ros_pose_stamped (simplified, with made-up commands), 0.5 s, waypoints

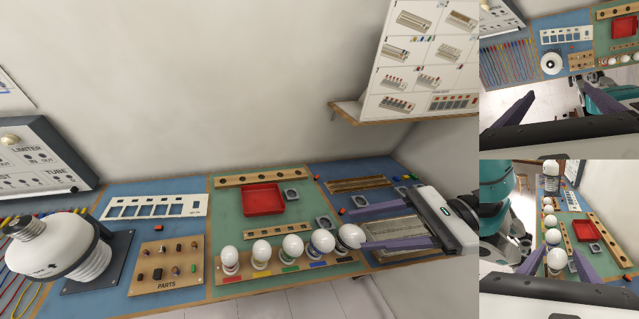R 302 -328 143, 18 78 -60, 98 -22 0, 70. L 268 350 450, 0 0 -100, 0 -100 0, 128. Base. Head -6 43. Camera 152 -9 550, 73 -7 -68, -10 -99 0
right_pose: {position: {x: 0.3020, y: -0.3276, z: 0.1425}, orientation: {x: -0.697, y: -0.559, z: -0.352, w: 0.279}}
right_gripper: {position: 0.0700}
left_pose: {position: {x: 0.2677, y: 0.3499, z: 0.4498}, orientation: {x: -1.000, y: -0.001, z: 0.000, w: 0.000}}
left_gripper: {position: 0.1280}
base: {forward: 0.0000, left: 0.0000, turn_left: 0.000}
head: {pan: -0.100, tilt: 0.751}

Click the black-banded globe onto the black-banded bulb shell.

right_pose: {position: {x: 0.3409, y: -0.3492, z: 0.2610}, orientation: {x: -0.696, y: -0.559, z: -0.352, w: 0.280}}
left_pose: {position: {x: 0.2675, y: 0.3504, z: 0.4498}, orientation: {x: -1.000, y: -0.001, z: 0.000, w: 0.000}}
base: {forward: -0.0001, left: 0.0000, turn_left: 0.000}
